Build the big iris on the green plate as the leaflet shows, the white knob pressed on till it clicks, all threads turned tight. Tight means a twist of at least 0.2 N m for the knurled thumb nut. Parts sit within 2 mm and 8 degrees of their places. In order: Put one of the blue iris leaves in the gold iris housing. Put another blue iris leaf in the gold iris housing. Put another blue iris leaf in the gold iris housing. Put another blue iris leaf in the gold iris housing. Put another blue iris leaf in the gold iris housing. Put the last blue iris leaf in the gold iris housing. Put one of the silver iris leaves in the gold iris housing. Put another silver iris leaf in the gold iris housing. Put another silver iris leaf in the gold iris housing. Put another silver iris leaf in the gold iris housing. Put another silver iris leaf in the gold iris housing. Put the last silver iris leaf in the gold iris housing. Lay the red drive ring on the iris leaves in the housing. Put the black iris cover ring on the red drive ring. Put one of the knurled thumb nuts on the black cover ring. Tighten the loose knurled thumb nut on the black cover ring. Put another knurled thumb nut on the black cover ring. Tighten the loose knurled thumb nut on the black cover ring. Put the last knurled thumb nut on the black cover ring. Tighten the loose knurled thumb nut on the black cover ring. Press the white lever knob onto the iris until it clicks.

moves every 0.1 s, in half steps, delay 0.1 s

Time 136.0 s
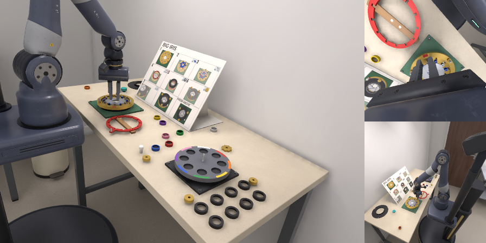C525 R440596500500600500400500497017e403468465

R519498386500534500500
R519502386498534500503
R516506390498532500500
R514510401498530498500
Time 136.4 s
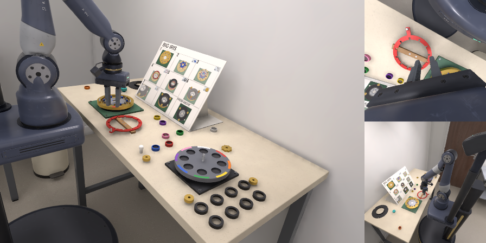C525 R444595476500600501403500522025e399467458

R512518424498524498500
R510524449498516500500
R504524472
R502518491
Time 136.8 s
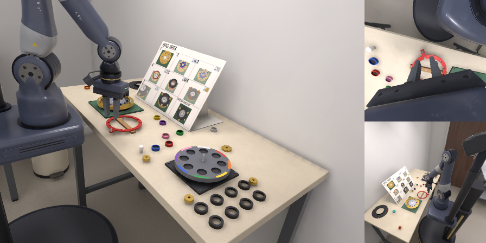C525 R446599462500600501407500538025e405468457

R502510498
hold
hold
hold
hold
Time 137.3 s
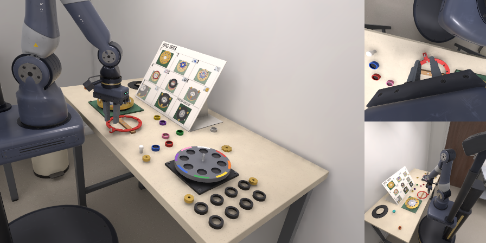C525 R446601461500600500407500537025e407468457

hold
hold
R500500502
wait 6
R500514498
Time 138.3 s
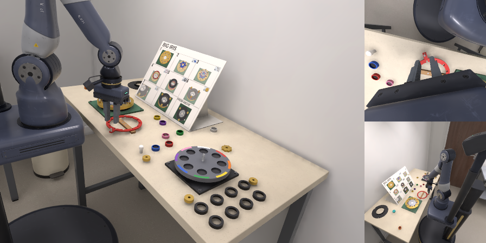C525 R446601461500600500407500537025e407468457

R500530498500502500500
R500538498
R500536500
R500528500
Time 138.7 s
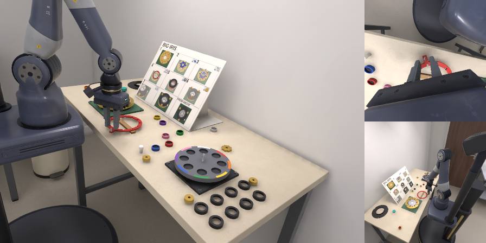C525 R446609461500600500408500538025e418471458

R498518500
R498508498
hold
R500500500
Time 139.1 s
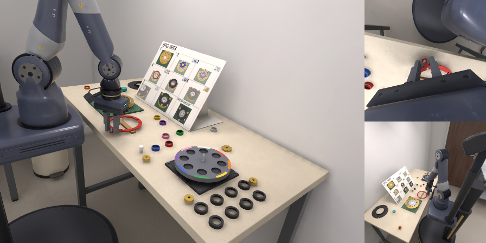C525 R446611461500600500408500538025e421472458

R500500500500500500475
hold
hold
hold
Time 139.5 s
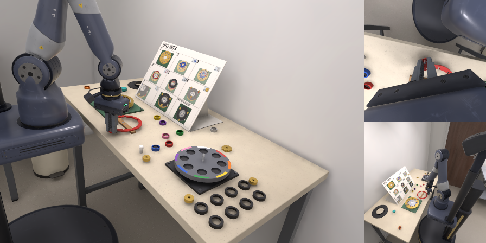C525 R446611461500600500408500538011e421472458

hold
hold
R500486500
R500470502
R498450509500496500500
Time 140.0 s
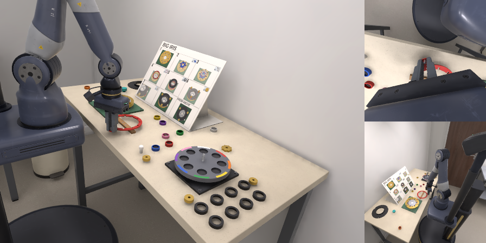C525 R446608461500600500408500538011e417470458

R496438519500492500500
R493442544502484500500
R490456570502476502500
R485474595502466502500
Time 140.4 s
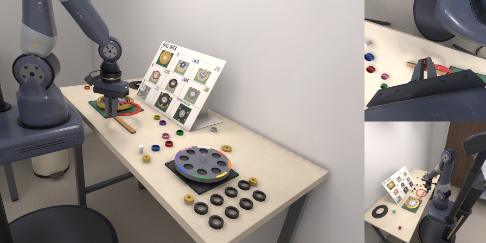C525 R444596471500600500404500527011e400467458

R483492610504460501500
R483502612504460501500
R484508606504462501500
R485514585504470501500
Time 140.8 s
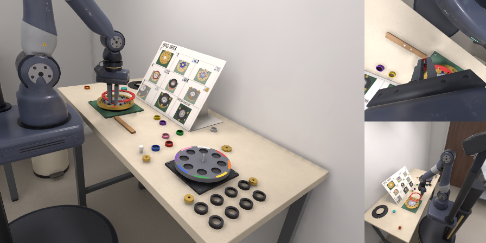C525 R440595494499600501400499497011e402468464

R490518559504478501500
R495518532502488500500
R499514513502496500500
R500508502
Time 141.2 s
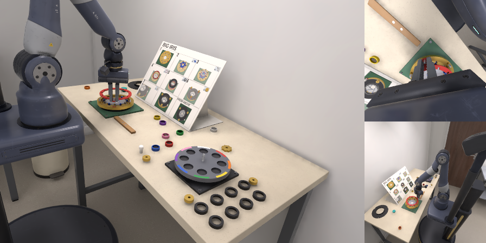C525 R439599503499600502401500487011e407469470

hold
hold
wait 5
R500504500502498500500
R500512500504498499500
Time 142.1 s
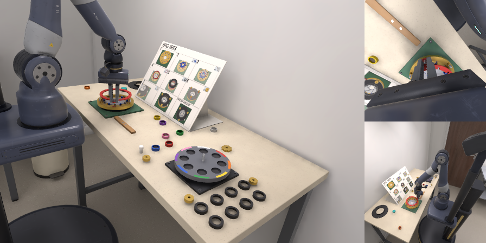C525 R439600503499600503401500486011e407469470

R500516500
R500516500
R500512500
R500508500
